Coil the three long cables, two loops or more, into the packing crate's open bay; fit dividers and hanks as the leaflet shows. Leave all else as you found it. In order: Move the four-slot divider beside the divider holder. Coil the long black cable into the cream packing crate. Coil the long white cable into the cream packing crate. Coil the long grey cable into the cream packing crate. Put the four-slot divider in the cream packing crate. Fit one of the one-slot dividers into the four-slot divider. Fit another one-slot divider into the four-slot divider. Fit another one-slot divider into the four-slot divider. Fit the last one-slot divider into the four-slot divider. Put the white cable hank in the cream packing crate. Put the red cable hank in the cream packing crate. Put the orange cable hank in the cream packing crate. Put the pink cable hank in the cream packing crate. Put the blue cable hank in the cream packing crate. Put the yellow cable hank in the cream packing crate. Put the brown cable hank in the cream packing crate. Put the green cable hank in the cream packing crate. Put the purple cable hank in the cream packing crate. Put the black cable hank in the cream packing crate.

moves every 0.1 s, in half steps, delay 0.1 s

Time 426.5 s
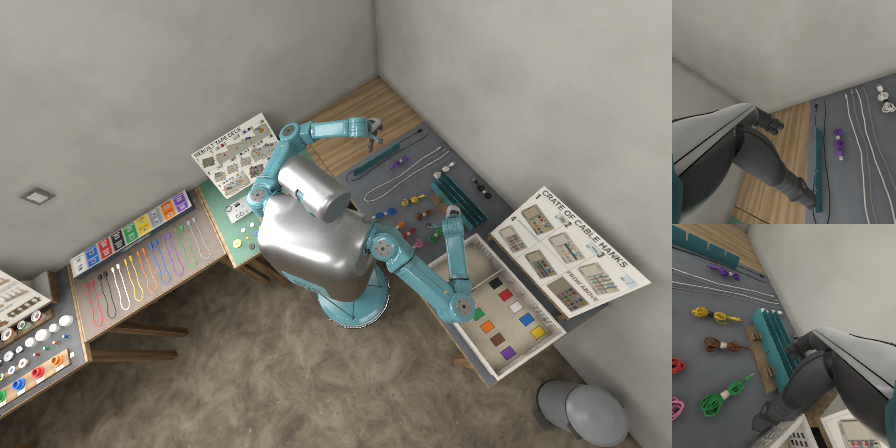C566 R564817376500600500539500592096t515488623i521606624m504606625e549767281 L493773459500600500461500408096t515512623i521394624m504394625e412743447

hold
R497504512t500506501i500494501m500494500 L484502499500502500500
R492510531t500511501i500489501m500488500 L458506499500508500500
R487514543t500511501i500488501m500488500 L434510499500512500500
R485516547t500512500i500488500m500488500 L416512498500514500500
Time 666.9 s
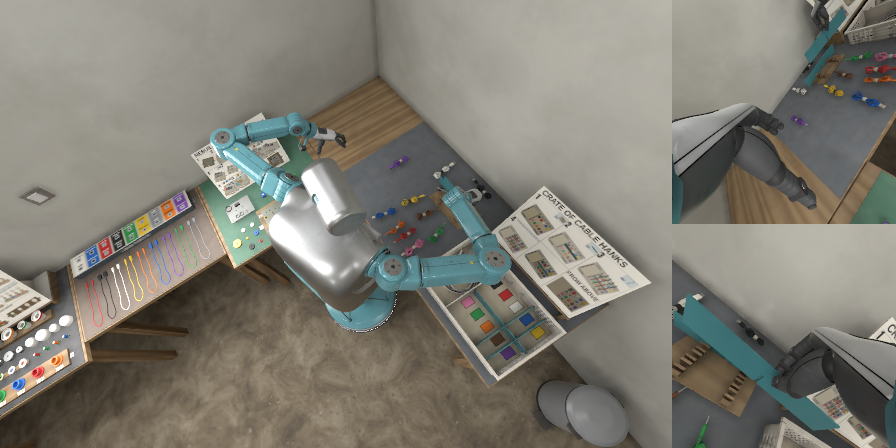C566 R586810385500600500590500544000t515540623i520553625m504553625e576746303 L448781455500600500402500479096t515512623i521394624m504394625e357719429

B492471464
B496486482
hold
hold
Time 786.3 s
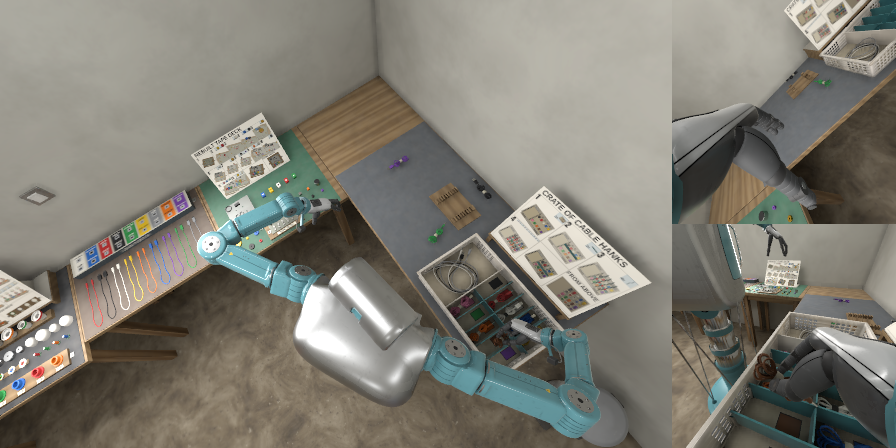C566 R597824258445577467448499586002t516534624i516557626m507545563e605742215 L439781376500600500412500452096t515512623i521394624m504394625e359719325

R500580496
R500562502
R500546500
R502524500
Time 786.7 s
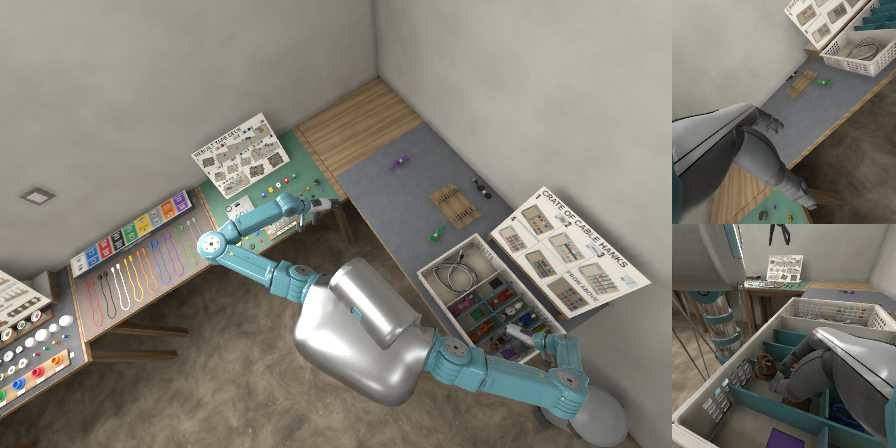C566 R597840256444575466448499585002t516534624i516557626m507545563e606752223 L439781376500600500412500452096t515512623i521394624m504394625e359719325

R500508500t501507498i501493498
Rt501504499i501496499m500500501
Rm500500502
Rt500504499i500496499
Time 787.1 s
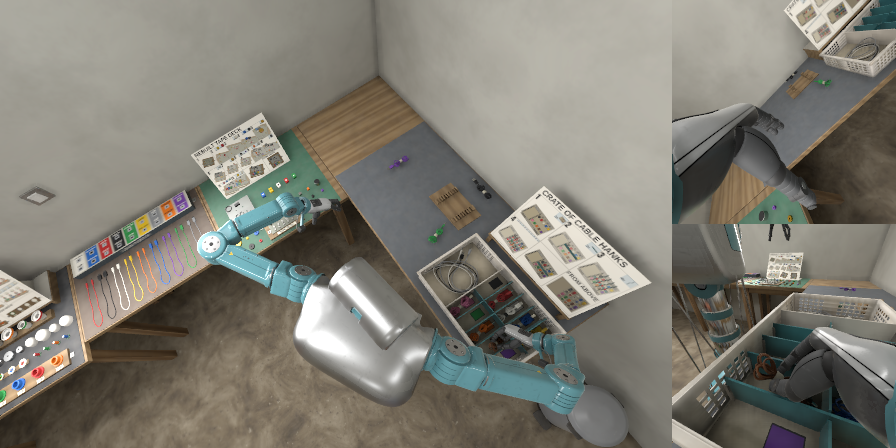C566 R597843256444576466448499585003t516534624i516558626m507545563e606754225 L439781376500600500412500452096t515512623i521394624m504394625e359719325

Rt500501500i500499500m500500499
Rt500499500i499500500
Rt500499500i500501500
Rt500498500i500502500
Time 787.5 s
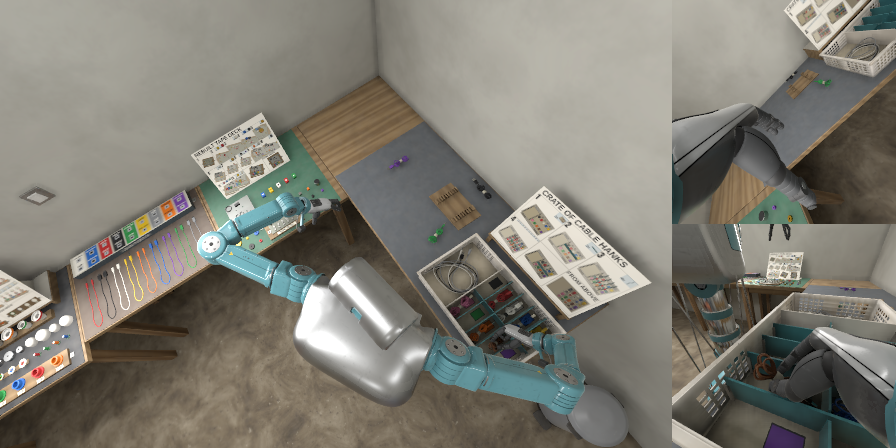C566 R597843256444576466447500585004t515533625i516559626m507545563e606754225 L439781376500600500412500452096t515512623i521394624m504394625e359719325

Rt500498500i500503500
Rt500495500i499506500m500500502
R502494502t500492499i499509499
R506484504m500499507
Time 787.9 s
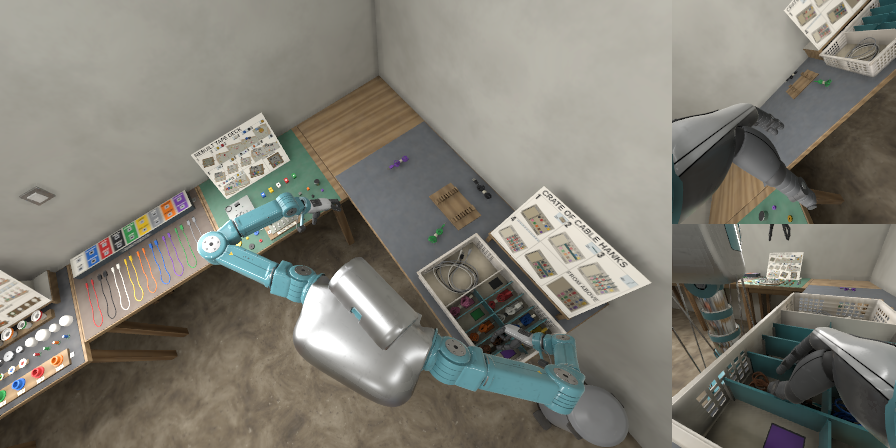C566 R597843256444576466447500585007t515531625i516561626m507545563e606754225 L439781376500600500412500452096t515512623i521394624m504394625e359719325

R513464507t500492500m500499504
R517444511m500498505
R507422520502500498500t500499500m500499504
R491412537504498496500t500502500
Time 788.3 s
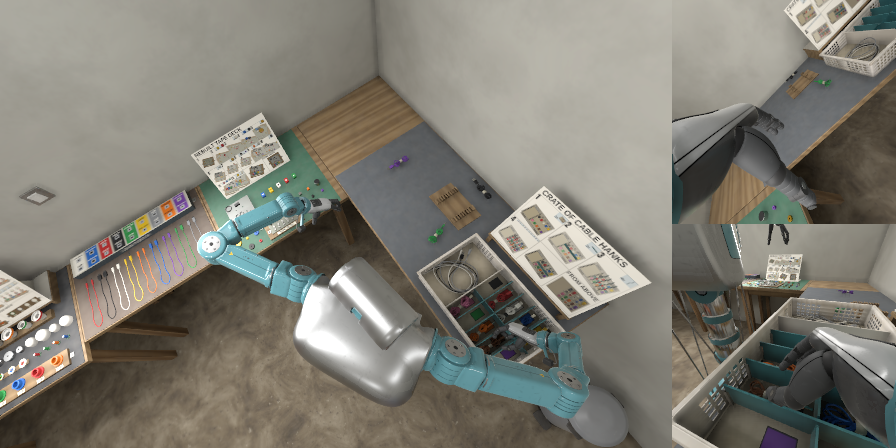C566 R600836257445576466447500585020t515522624i515570625m507543569e606750223 L439781376500600500412500452096t515512623i521394624m504394625e359719325

R471436570507494487500
R455472604512492479500i500499500m499501502
R449494622516490477500
R447500624516490475500
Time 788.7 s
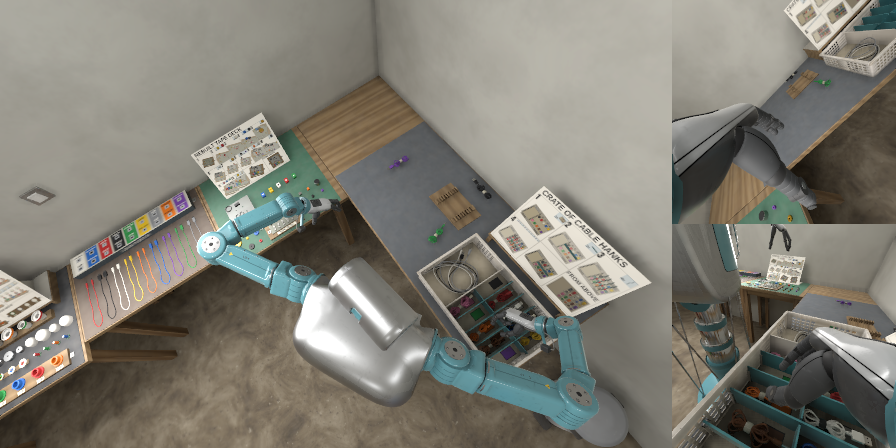C566 R595823272453583468444500583018t515524624i515570625m507543572e606744219 L439781376500600500412500452096t515512623i521394624m504394625e359719325

R447500622516490475500e512514553
R447500620518490475500m500500501e513512567
R447502620518490475500e510516576
R449504618516490475500
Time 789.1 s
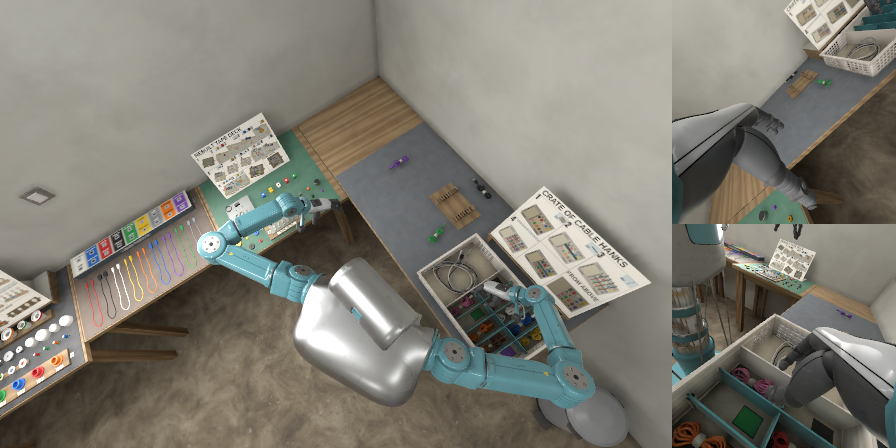C566 R585824295470592475439502579018t515524624i515570625m506543573e609747230 L439781376500600500412500452096t515512623i521394624m504394625e359719326

R449506618516490475500
R449506618518490475500
R448506616518490475500
R450506614516490475500e480506606
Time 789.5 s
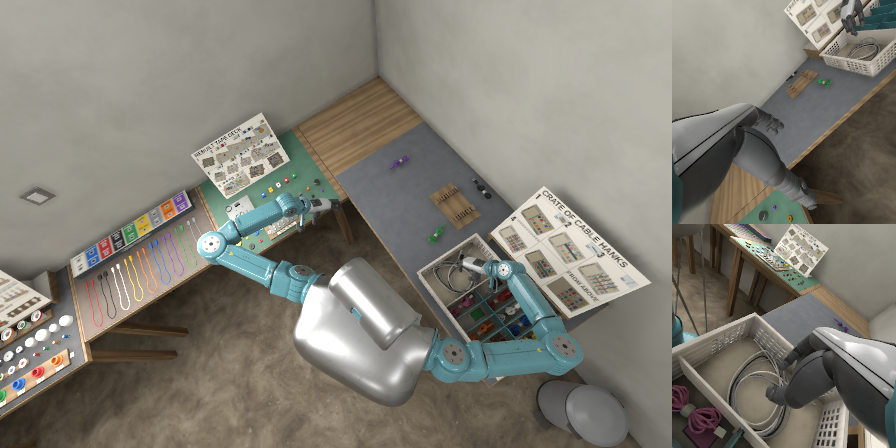C566 R575825321489598484433504574018t515524624i515570625m506543574e609751250 L439781376500600500412500452096t515512623i521394624m504394625e360719326

R450508614516490475500e472502606
R452510614516490475500e462504605
R452512612516490475500
R452512612516490475500
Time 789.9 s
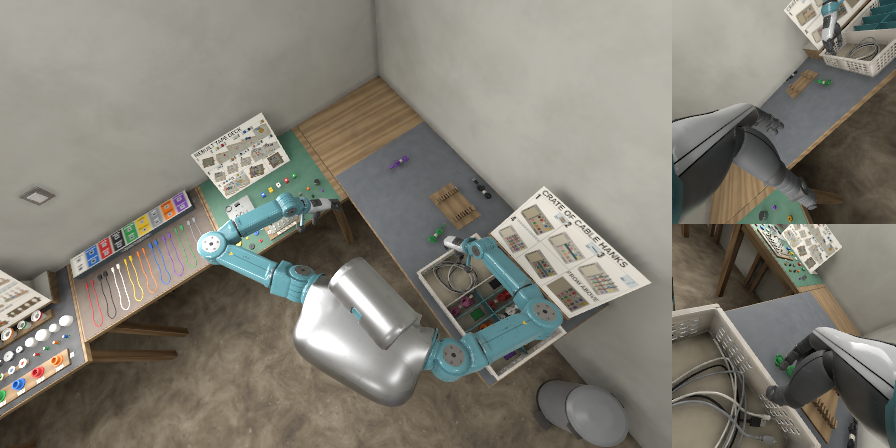C566 R563827349510599497428509569018t515524624i515570625m506543574e602753273 L439781376500600500412500452096t515512623i521394624m504394625e360719326

R454514608516492475500
R459522599514492477500
R473540568511494485500
R488552533505498492500
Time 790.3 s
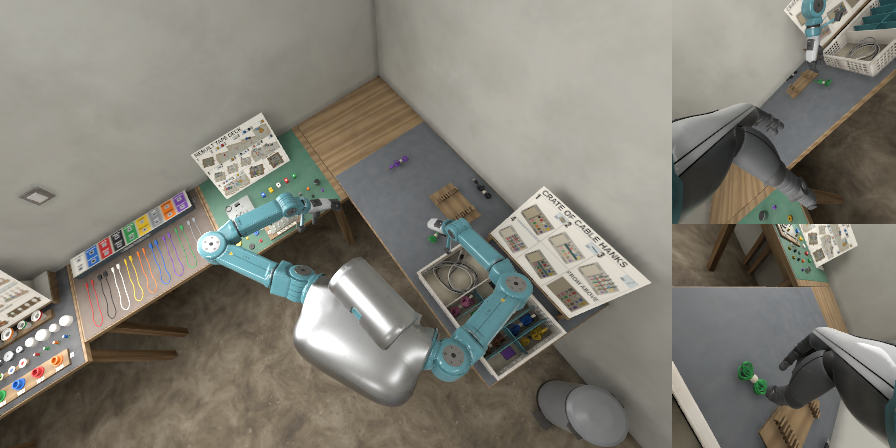C566 R554829370525597508426513566018t515524624i515570625m506543574e588755292 L439781376500600500412500452096t515512623i521394624m504394625e359719326

R501540510
hold
hold
hold
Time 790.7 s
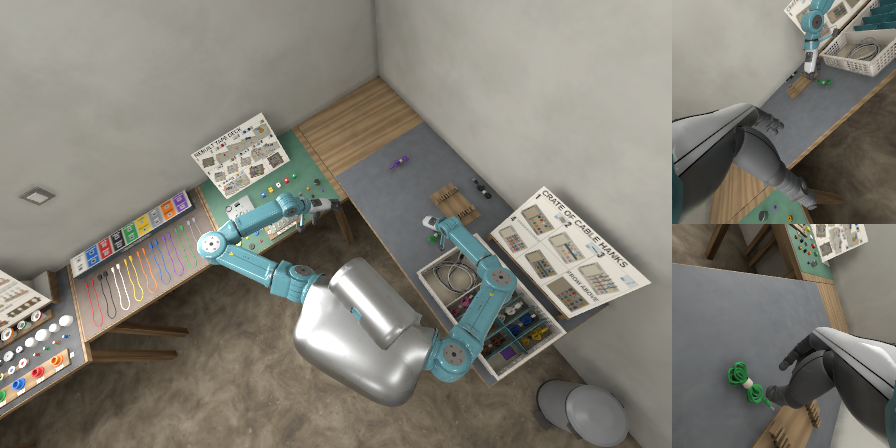C566 R552837377530595512425515565018t515524624i515570625m506543574e582760296 L439781376500600500412500452096t515512623i521394624m504394625e360719326

hold
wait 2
R500502500
hold
hold
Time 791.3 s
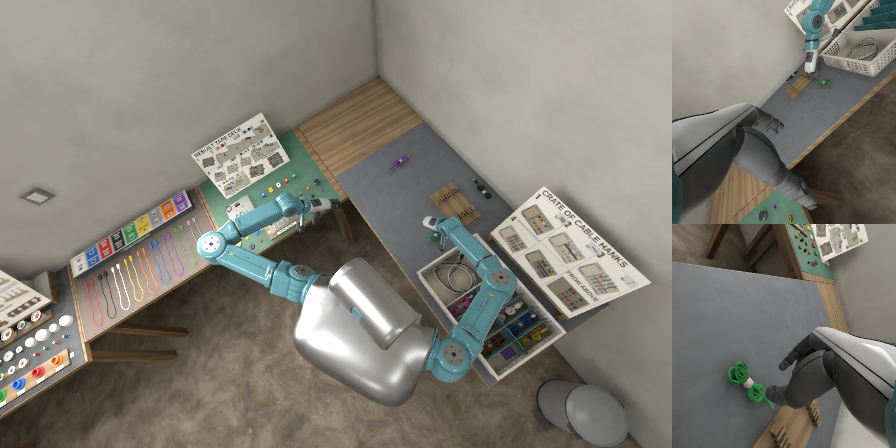C566 R552837377530595512425515565018t515524624i515570625m506543574e583760296 L439781376500600500412500452096t515512623i521394624m504394625e359719326

hold
R506524494500498500500
R511548489e496520494
R513560487500498500500e490526497
R509558491
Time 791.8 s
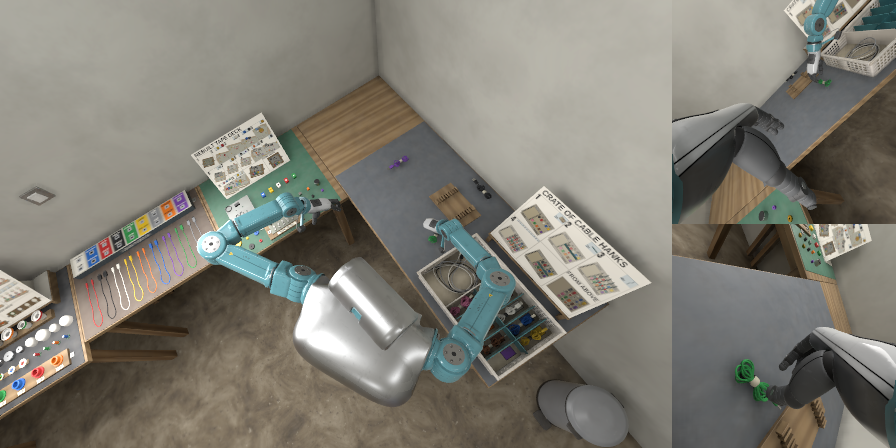C566 R553842375530595512425515564018t515524624i515570625m506543574e582762295 L439781376500600500412500452096t515512623i521394624m504394625e360719325

R506552496500498500500
R500540498
R500522500
hold
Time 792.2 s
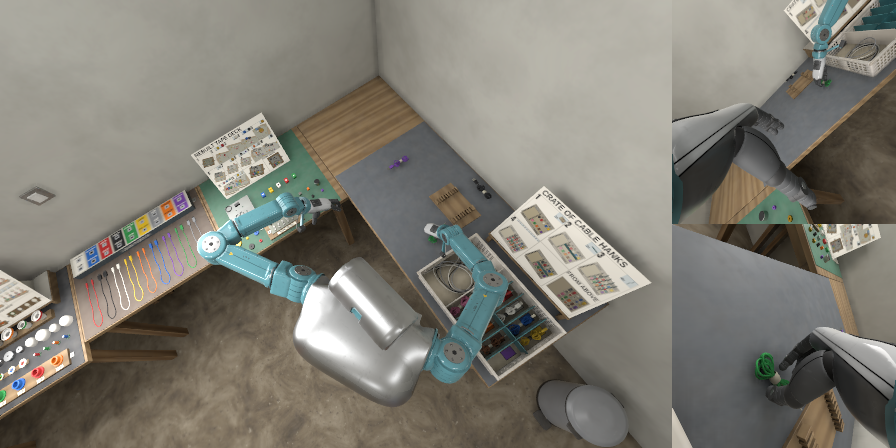C566 R555853374529595512424515563018t515524624i515570625m506543574e578768295 L439781376500600500412500452096t515512623i521394624m504394625e359719325

hold
Rt500502500i500498500
Rt500504500i500496500
hold
Rt499504500i500496500
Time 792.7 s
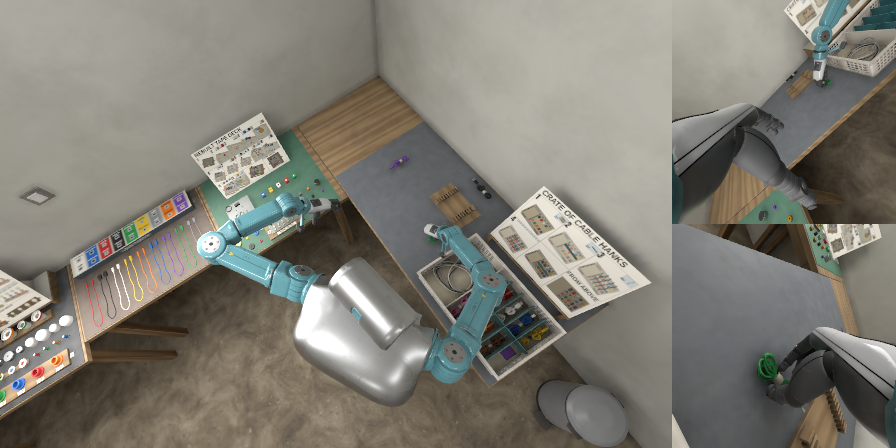C566 R554853374529595513424515563015t516525624i515568625m506543574e578769295 L439781376500600500412500452096t515512623i521394624m504394625e359719326

Rt499504500i500496500
Ri500495500
R500502500t500503500i500495500
Rt500503500i500495500
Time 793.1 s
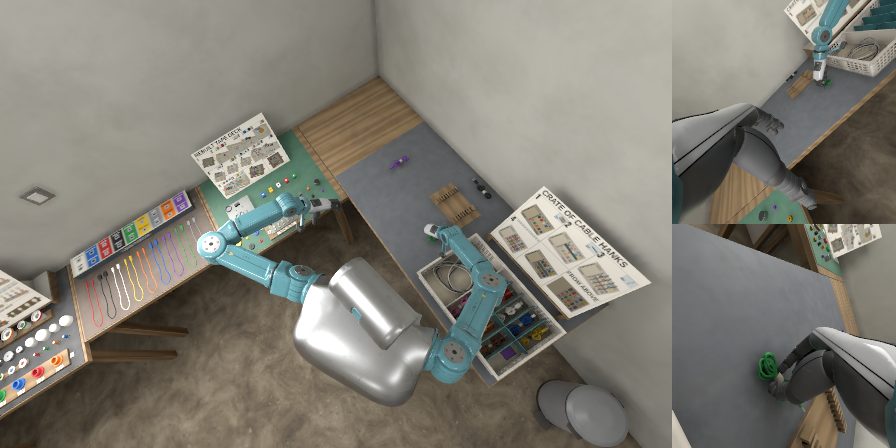C566 R554854374530595513424515563008t515530624i515563625m506543574e578769295 L439781376500600500412500452096t515512623i521394624m504394625e359719326

Rt500504500i500495500
Rt500501500i501494500
Rt501502499i501497499
Rt501506498i501494497m500500498
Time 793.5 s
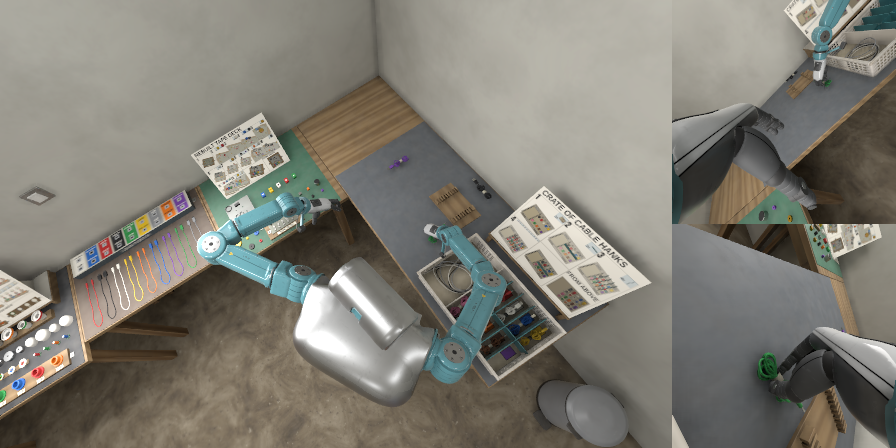C566 R554853375529595513424515563005t515531625i516559626m506543574e578769295 L439781376500600500412500452096t515512623i521394624m504394625e359719326

Rt501511497i501491496m500500497
Ri501491497m500500497
R500500500m500500497
Rm500500497
Rm500500497
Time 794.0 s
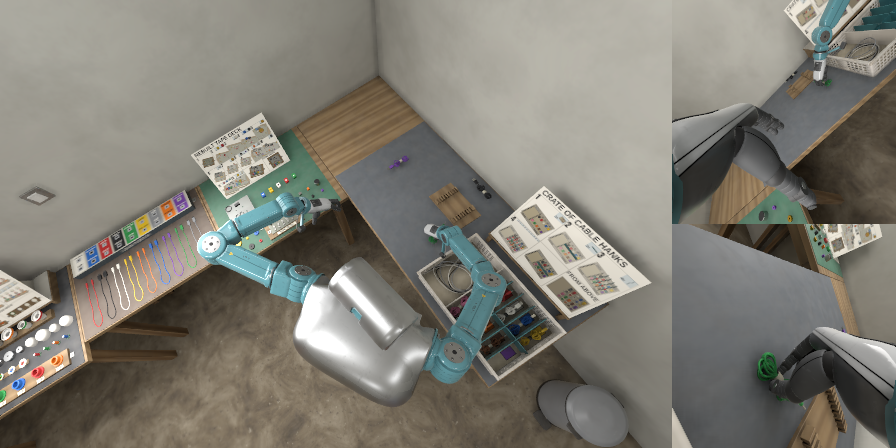C566 R555854374530595513424515563003t515533624i516558625m506544571e578769295 L439781376500600500412500452096t515512623i521394624m504394625e360719325

Rm500500497
hold
Rm500500497
hold
Rm500500497
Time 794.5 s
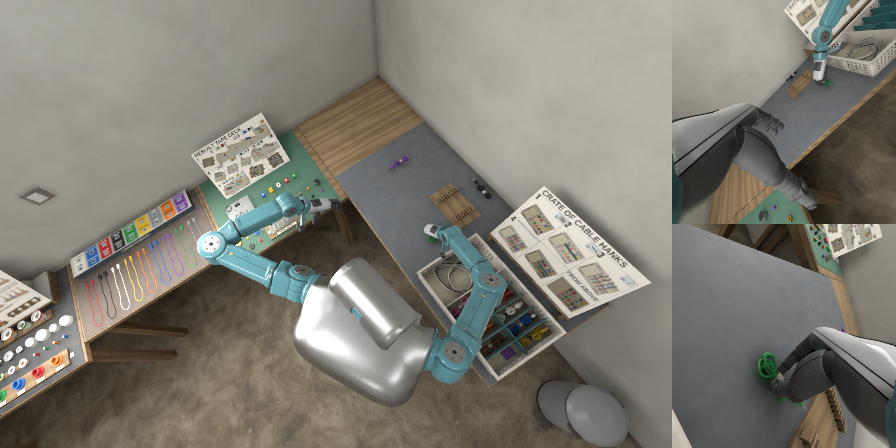C566 R555854374530595513424515563003t515533624i516558625m506544566e578769295 L439781376500600500412500452096t515512623i521394624m504394625e360719325

R498500502
hold
Rm500501498
R500500500
hold
R500486500
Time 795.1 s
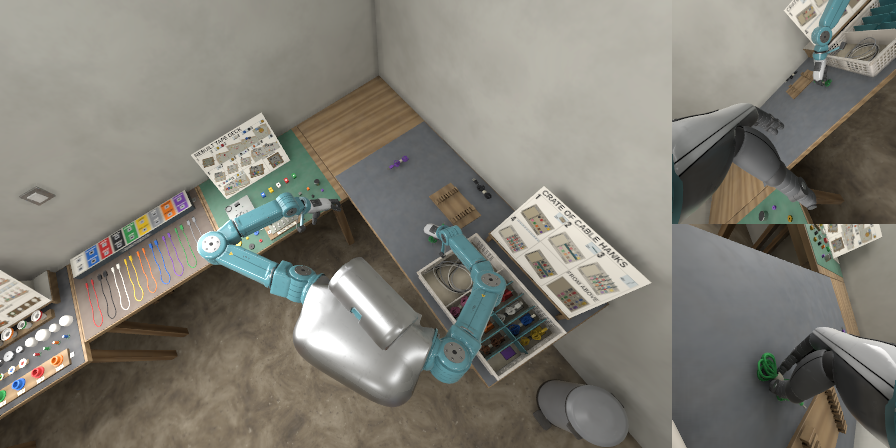C566 R554854375530595513424515563003t515533624i516557625m506545563e577769295 L439781376500600500412500452096t515512623i521394624m504394625e360719325

R500460500
R502432498
R502410496e542444493
R505402484498502504500e549438482
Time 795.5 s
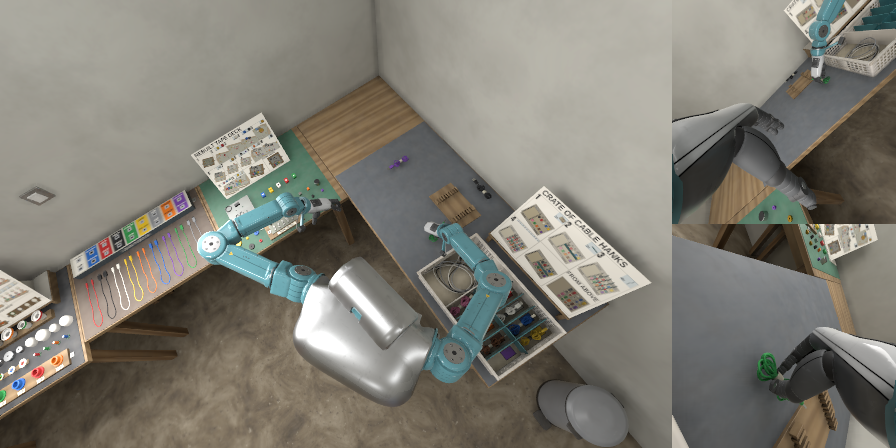C566 R554848375530595513424515563003t515533624i516558625m506545563e582765294 L439781376500600500412500452096t515512623i521394624m504394625e359719326

R513406461495504508500
R523424430493506513500
R531452403489510519500
R536474387488512523500
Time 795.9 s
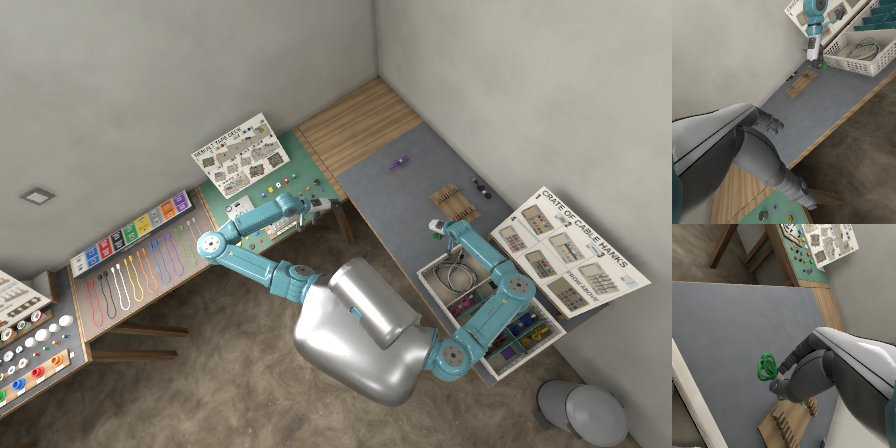C566 R557827366525596510425513565003t515533624i516558625m506545563e594753287 L439781376500600500412500452096t515512623i521394624m504394625e359719325

R537486381486514523500
R537488381486514523500
R535488381486514523500e536482389
R535490381486512523500e526480388
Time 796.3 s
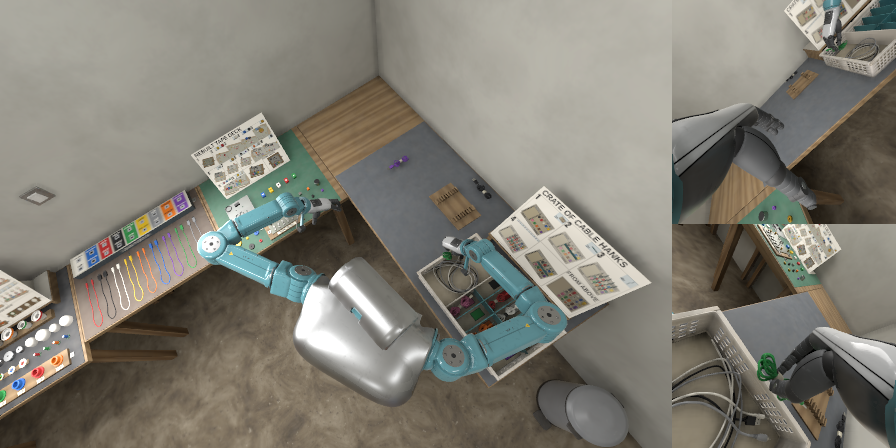C566 R564822342510599500430507571003t515533624i516558625m506545563e606750264 L439781376500600500412500452096t515512623i521394624m504394625e359719325

R536492383486512523500e516482387
R538494383486514525500
R538496383486514525500
R538496385488512523500
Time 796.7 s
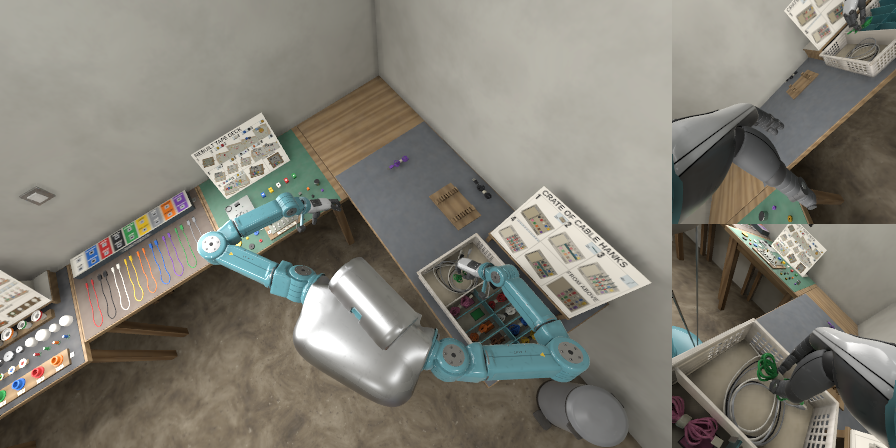C566 R571820317493599491436503577003t515533624i516558625m506545563e610746240 L439781376500600500412500452096t515512623i521394624m504394625e359719325

R536498385488512523500
R534506389486512523500
R533518397488512521500
R526538420491510515500
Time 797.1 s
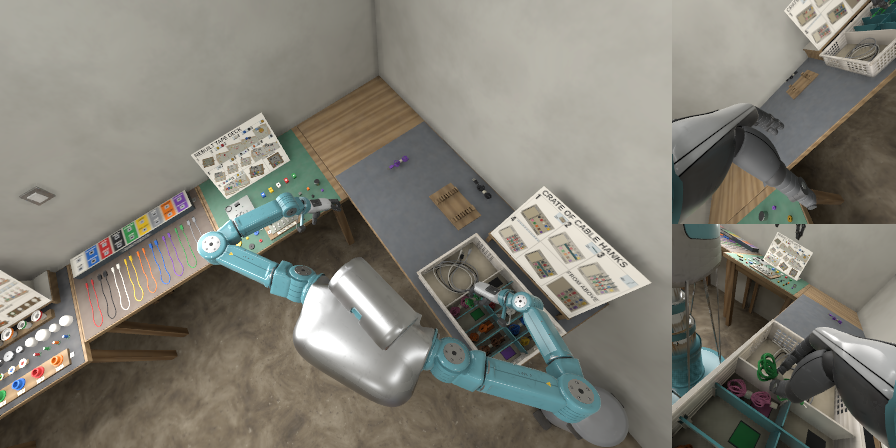C566 R578820292475595483444500583003t515533624i516558625m506545563e607742219 L439781376500600500412500452096t515512623i521394624m504394625e359719325

R515564455495504508500
R505578484
R502580498498500500500
R500568500
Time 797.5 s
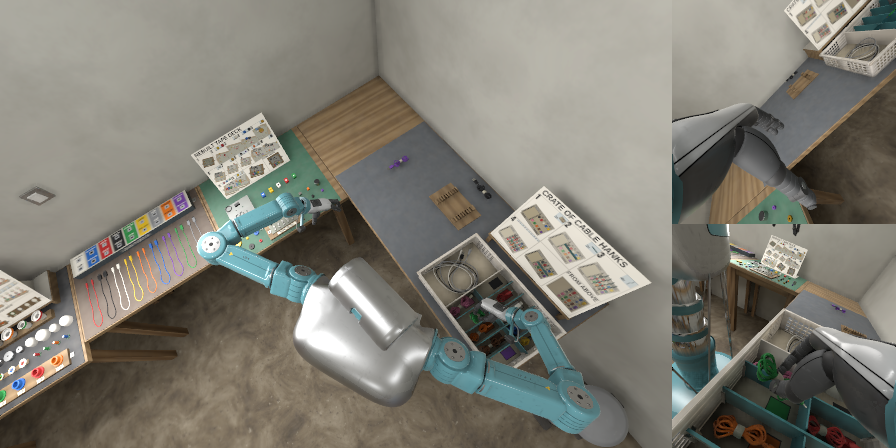C566 R581832281467593481447499585003t515533624i516558625m506545563e606743217 L439781376500600500412500452096t515512623i521394624m504394625e359719325

R500550500
R500530500t502509497
R500512500
hold
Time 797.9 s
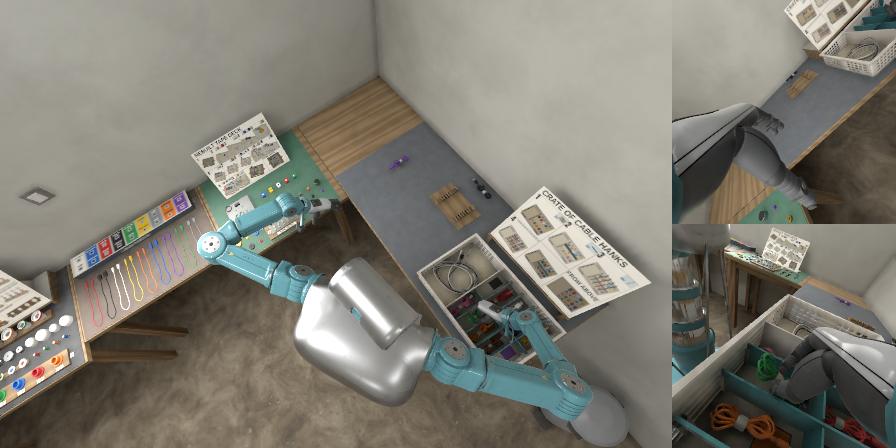C566 R582843281468592480447500585003t515533624i516558625m506545563e607749223 L439781376500600500412500452096t515512623i521394624m504394625e359719325

hold
R500500500
Rt502507498i501493498
Rt500502499i500498499
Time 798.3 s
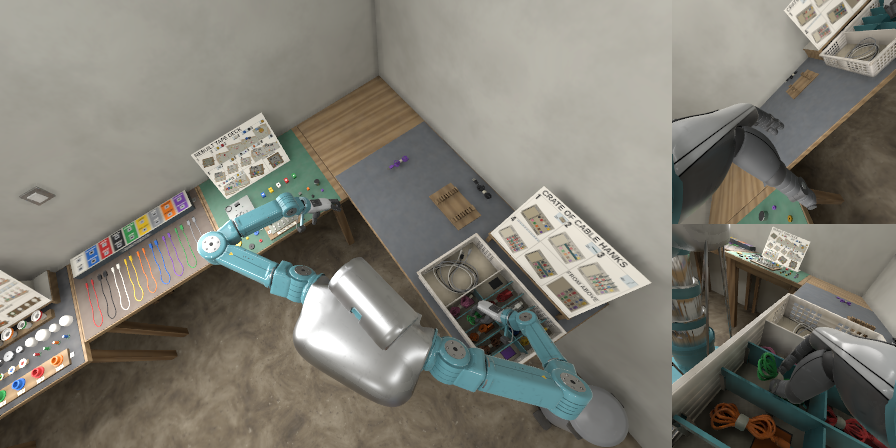C566 R581843281468593480447500585003t515534624i516558625m506545563e607749223 L439781376500600500412500452096t515512623i521394624m504394625e359719325

Rt500499500i500501500
Rt500499500i500501500
Rt500498500i500502500
Rt500498500i500502500
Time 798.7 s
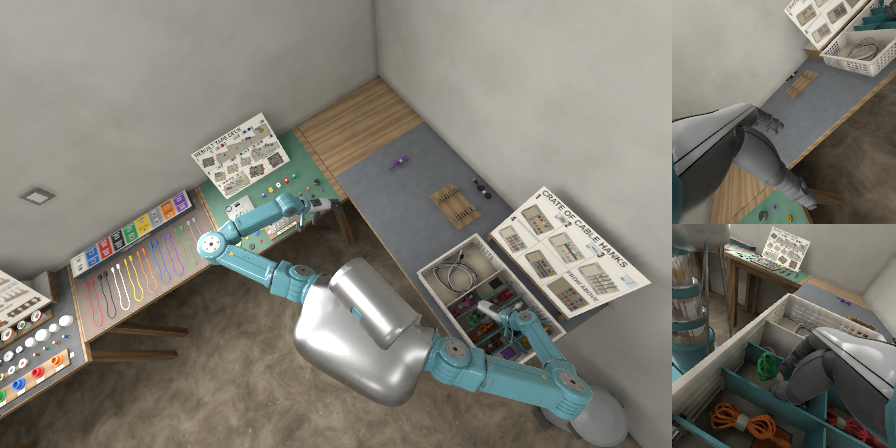C566 R581843281468593480447500585005t515532624i516560626m506545563e607749223 L439781376500600500412500452096t515512623i521394624m504394625e359719325

R502498500t500494500i499507500m500500502
R502494502t500491501i499509500
R506490502t500491501m500499507
R510480503t500491501m500499504
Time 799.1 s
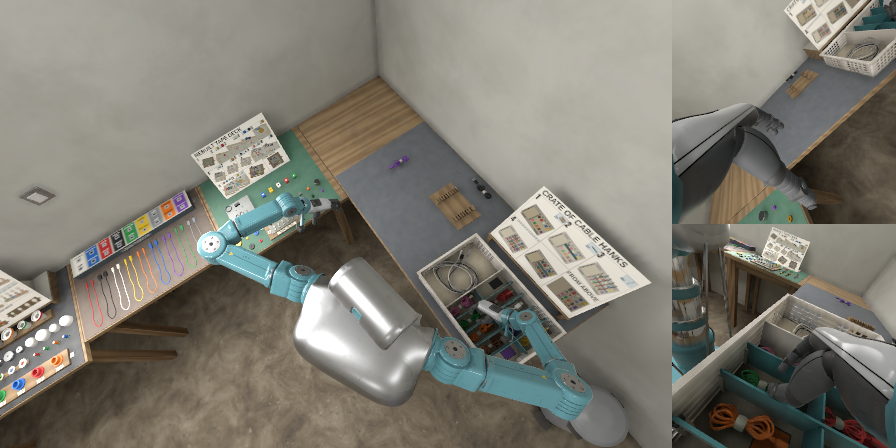C566 R582842281468593480447500585013t515528624i515566625m506545564e607748223 L439781376500600500412500452096t515512623i521394624m504394625e359719325

R513468507t500491500i500503500m500499507
R513448507t500492500m500500505
R509430507t500501500m500500505
R499418508t500505500i500499500
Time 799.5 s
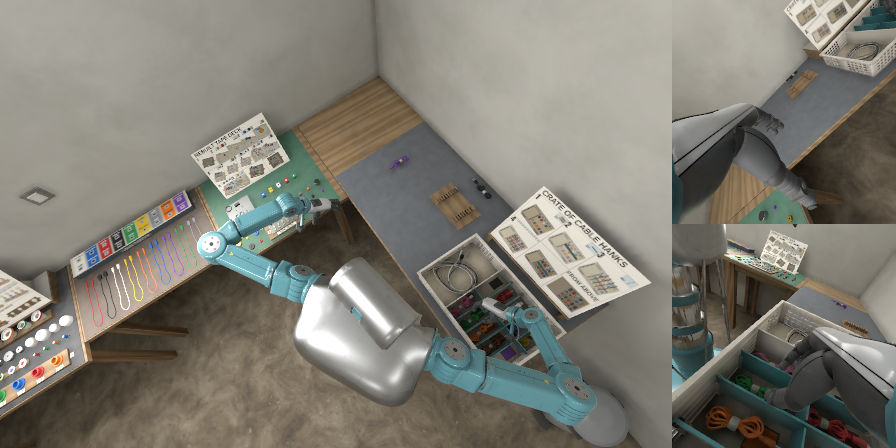C566 R584834282468593480447500585023t515519624i515570625m506543572e607745220 L439781376500600500412500452096t515512623i521394624m504394625e359719325

R489416513
R483428515
R481444515
R489468509
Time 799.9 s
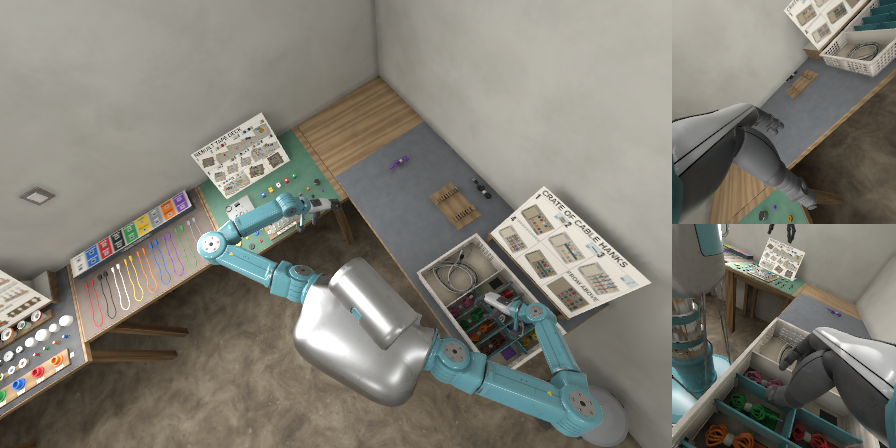C566 R582819284468593480447500585018t515524624i515569625m506543574e605740214 L439781376500600500412500452096t515512623i521394624m504394625e359719325

hold
hold
hold
B503501503
B510504511
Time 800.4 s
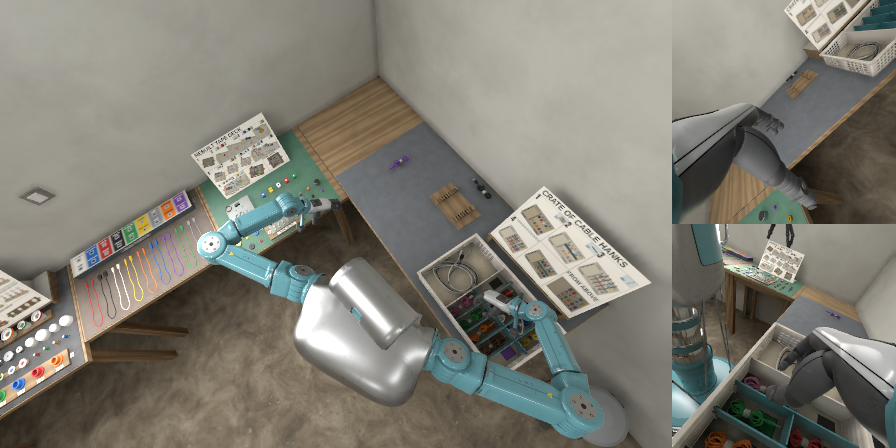C566 R581815286468593480447500585017t515524624i515569625m506543574e605739213 L439781376500600500412500452096t515512623i521394624m504394625e360719325

B520508522
B530512534
B539516545
R498500504 B547519553
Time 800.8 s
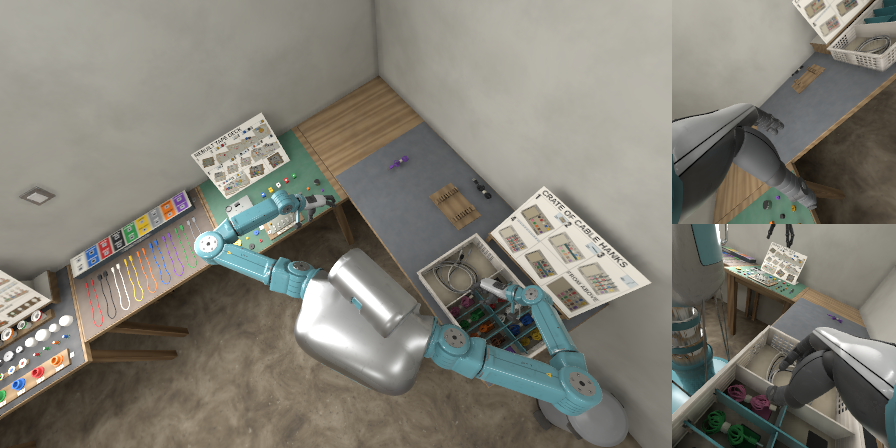C566 R580815300469593478442500582017t515524624i515569625m506543574e608739230 L433781382500600500416500446096t515512623i521394624m504394625e356719326

R498500502 B553522560
B557524565
B559526568
B559526568
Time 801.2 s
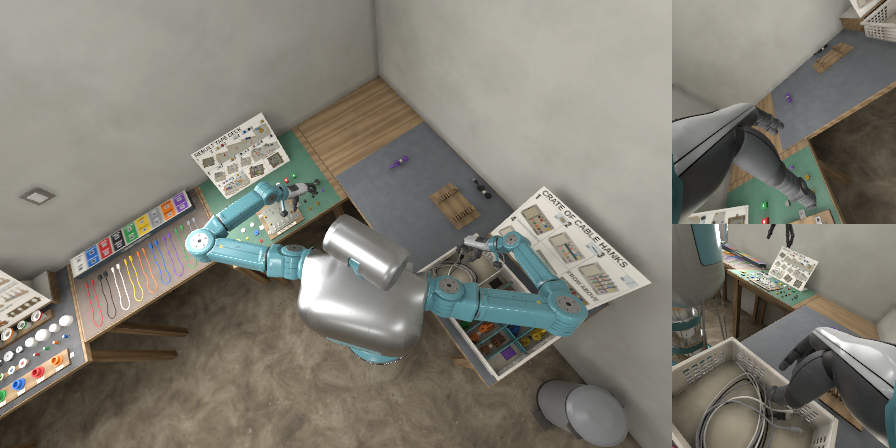C566 R574815337473593474430500572017t515524624i515569625m506543574e612739279 L416781395500600500425500434096t515512623i521394624m504394625e347719328

B558526567
B555524564
B551521558
B544518550
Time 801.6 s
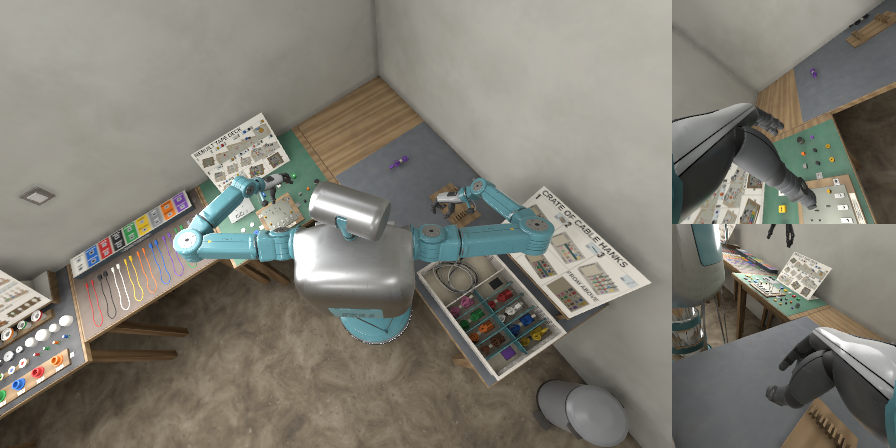C566 R556815384479592468417500555017t515524624i515569625m506543574e606739335 L389781408500600500440500420096t515512623i521394624m504394625e336719329

B536515542
B527511532
B518507520
B508503508
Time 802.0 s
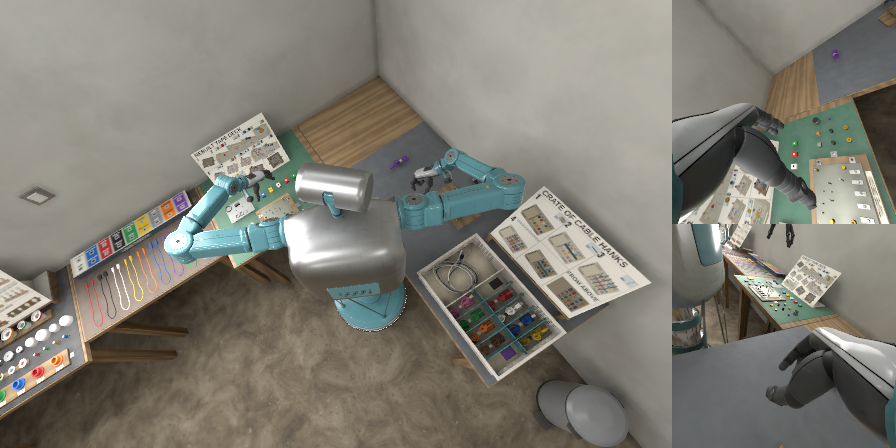C566 R536815417484592465409500542017t515524624i515569625m506543574e596739369 L368781414500600500453500412096t515512623i521394624m504394625e330719328

hold
hold
hold
hold
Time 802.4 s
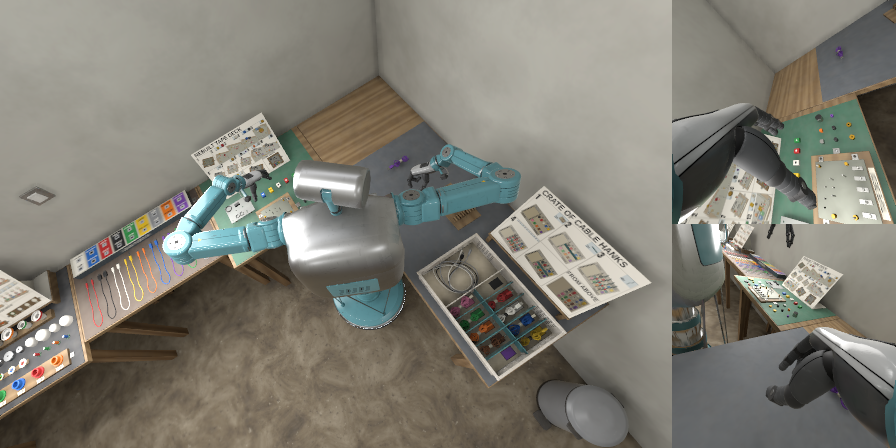C566 R534815419485593466409500541017t515524624i515569625m506543574e595739373 L366781414500600500455500411096t515512623i521394624m504394625e329719328

hold
hold
hold
R496504524504506498500
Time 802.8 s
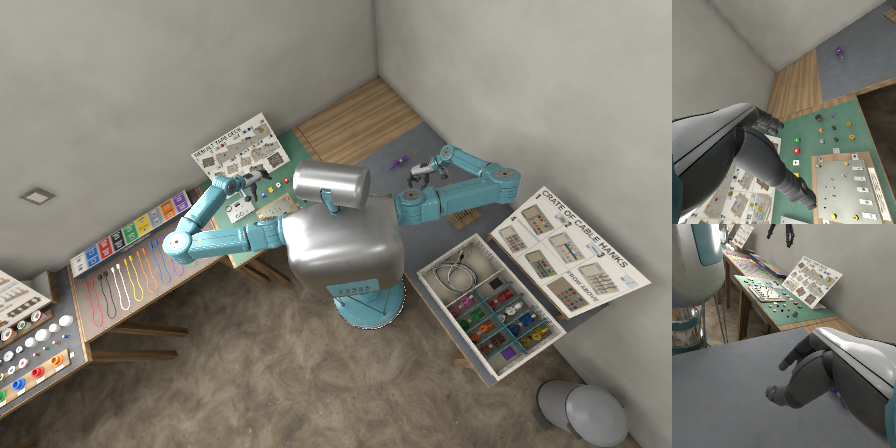C566 R534815419485593465409500541017t515524624i515569625m506543574e595739373 L366781414500600500455500411096t515512623i521394624m504394625e329719328

R490510551508514493500
R484516577509522489500
R479520596513526487500
R478522606515530487500
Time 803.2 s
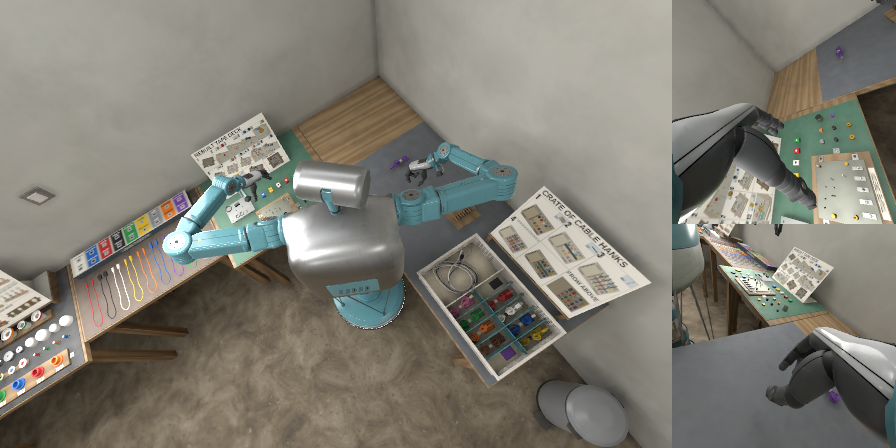C566 R532817429486595471413502549017t515524624i515569625m506543574e593741378 L366781414500600500455500411096t515512623i521394624m504394625e329719328

R476522610517532487500
R476522612517530487500
R476522612517530487500e463518569
R476524610517530487500
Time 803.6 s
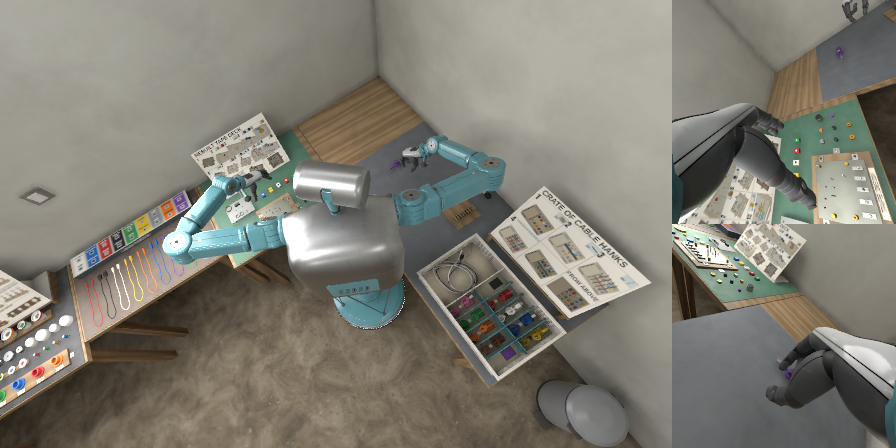C566 R527822452490598484426503567017t515524624i515569625m506543574e588747391 L366781414500600500455500411096t515512623i521394624m504394625e329719328

R476524608517528487500
R477528602515528487500
R481534592513526487500
R488544561509516491500
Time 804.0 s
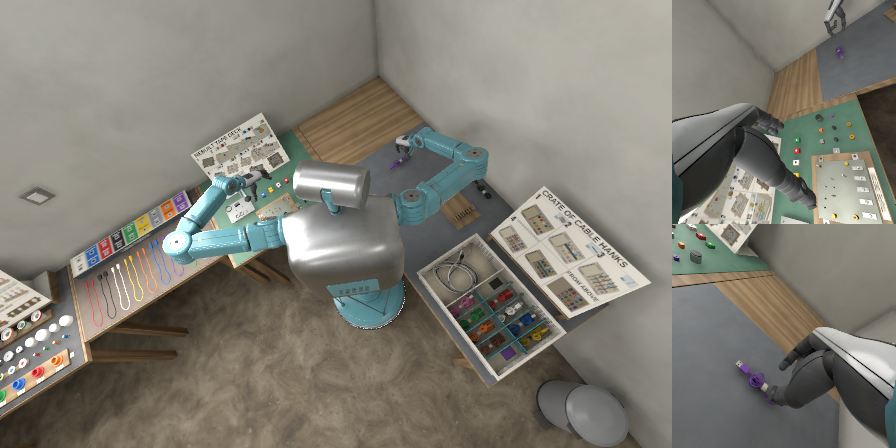C566 R522827475497600495441502581017t515524624i515569625m506543574e578751405 L366781414500600500455500411096t515512623i521394624m504394625e329719328

R496550528
R503536508
R502514502502502500500
hold
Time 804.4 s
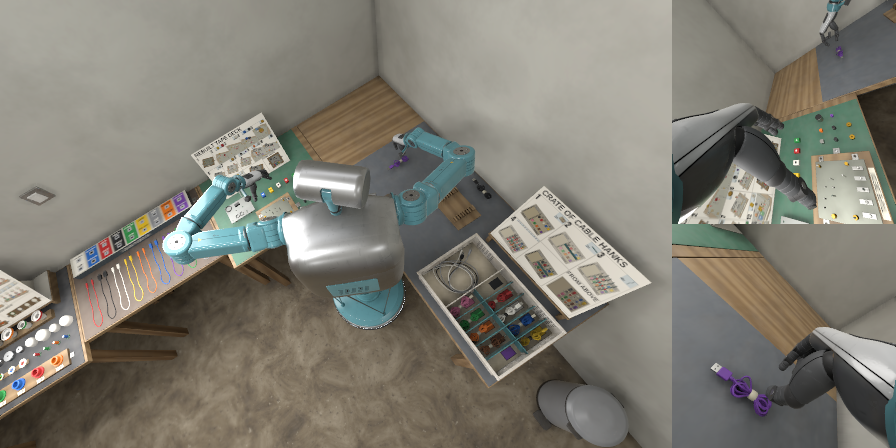C566 R521836484500600499447501585017t515524624i515569625m506543574e571757410 L366781414500600500455500411096t515512623i521394624m504394625e329719328

hold
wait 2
R502500500
R502500498
hold
